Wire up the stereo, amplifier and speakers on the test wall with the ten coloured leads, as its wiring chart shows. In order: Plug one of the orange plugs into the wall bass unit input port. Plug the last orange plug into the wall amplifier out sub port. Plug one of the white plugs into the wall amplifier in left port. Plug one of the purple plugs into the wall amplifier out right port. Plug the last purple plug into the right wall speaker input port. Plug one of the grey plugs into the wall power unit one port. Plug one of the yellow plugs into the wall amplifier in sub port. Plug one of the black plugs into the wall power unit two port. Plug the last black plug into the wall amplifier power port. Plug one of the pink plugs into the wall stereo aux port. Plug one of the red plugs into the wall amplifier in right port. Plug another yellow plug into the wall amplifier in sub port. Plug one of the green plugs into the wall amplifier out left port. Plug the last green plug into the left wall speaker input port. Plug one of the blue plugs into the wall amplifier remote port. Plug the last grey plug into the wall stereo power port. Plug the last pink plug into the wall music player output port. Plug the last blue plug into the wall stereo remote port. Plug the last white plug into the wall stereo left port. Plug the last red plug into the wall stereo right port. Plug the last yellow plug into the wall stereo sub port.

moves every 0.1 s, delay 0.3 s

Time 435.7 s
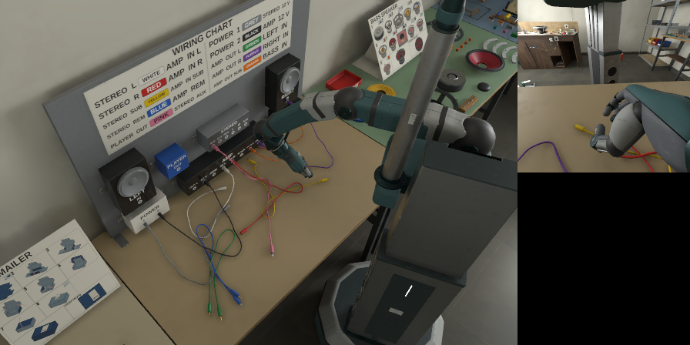C551 R547811509554579529539507408010t518529606i518565608m506544574e567713489

R508519500500501500500
R506513500
R504509500
R502505500
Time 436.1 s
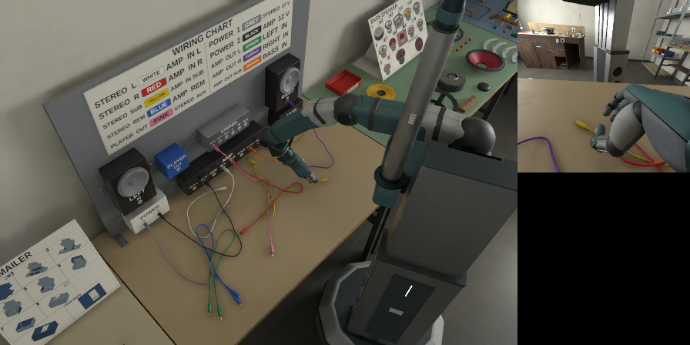C551 R551821509553581526542501409010t518529606i518565608m506544574e568720491

R502502500
hold
hold
R500500500
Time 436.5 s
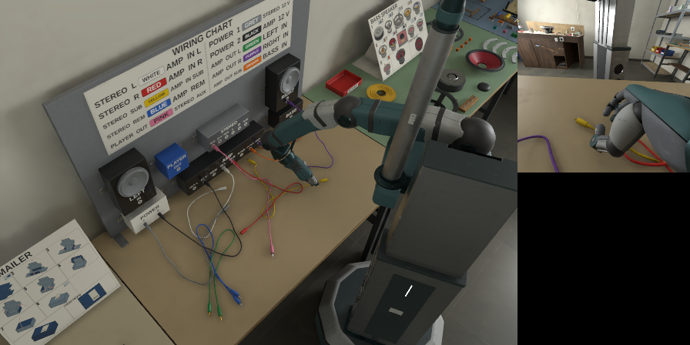C551 R553824509553581526542502409010t518529606i518565608m506544574e569723491

hold
R502501501500500500500
R509504503500501500500
R516508506499503501500
R520510508499503501500
R521511508499503501500
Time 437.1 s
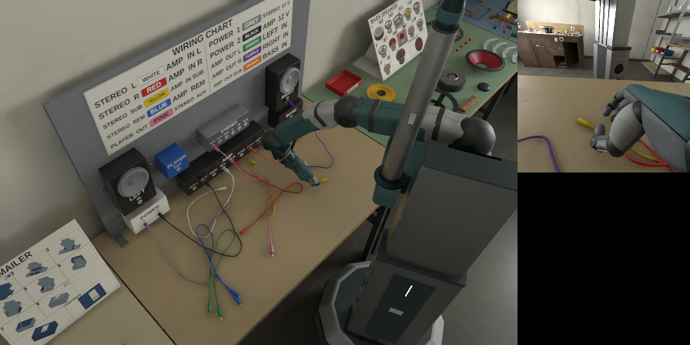C551 R554825510553581525541502409010t518529606i518565608m506544574e569723491

R516513506499503501500
R509514503
R504513501
R502510500
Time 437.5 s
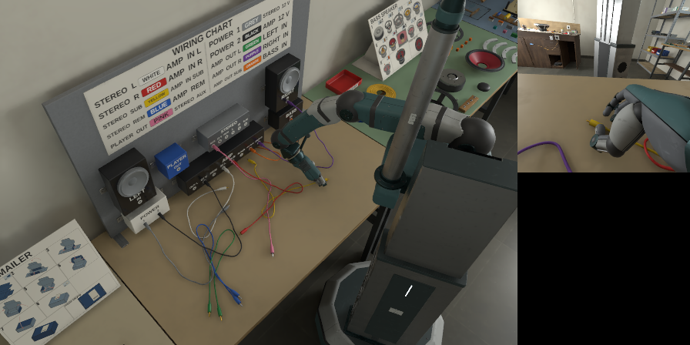C551 R562830513553582522537501407010t518529606i518565608m506544574e571722496

R500505500500500500500
hold
hold
Rt500505500i500495500
